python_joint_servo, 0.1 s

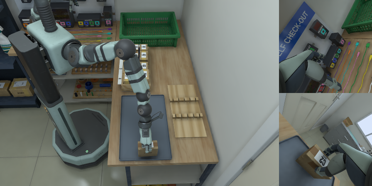R joints 147 51 -66 98 16 -4 55, 80 -703 91, 1 1 -100, -66 -75 -1, 42, tips 13 12 105, 20 67 105, 6 67 105, -9 34 53. L joints 161 -12 -49 133 -29 -2 1, 399 389 282, 1 0 -100, -88 -47 -1, 81, tips 13 10 103, 18 -89 104, 3 -89 105, -11 -90 102. Torso joints 744. Base. Camera -295 -1037 1098, 44 47 -77, 72 -69 0
right.servo_j([2.560, 0.884, -1.159, 1.719, 0.285, -0.076, 0.961])
right.gripper.move(0.042)
right.move_thumb(0.013, 0.012, 0.105)
right.move_index(0.020, 0.067, 0.105)
right.move_middle(0.006, 0.067, 0.105)
right.move_ring(-0.009, 0.034, 0.053)
left.servo_j([2.807, -0.206, -0.861, 2.324, -0.502, -0.026, 0.014])
left.gripper.move(0.081)
left.move_thumb(0.013, 0.010, 0.103)
left.move_index(0.018, -0.089, 0.104)
left.move_middle(0.003, -0.089, 0.105)
left.move_ring(-0.011, -0.090, 0.102)
torso.move(0.744)
base.move(0.000, 0.000, 0.000)

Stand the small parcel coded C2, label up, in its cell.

right.servo_j([2.603, 0.811, -1.215, 1.754, 0.263, -0.115, 0.947])
right.gripper.move(0.027)
right.move_thumb(0.014, 0.024, 0.104)
right.move_index(0.019, 0.060, 0.104)
right.move_middle(0.005, 0.060, 0.104)
right.move_ring(-0.009, 0.034, 0.051)
left.servo_j([2.806, -0.202, -0.862, 2.323, -0.502, -0.025, 0.011])
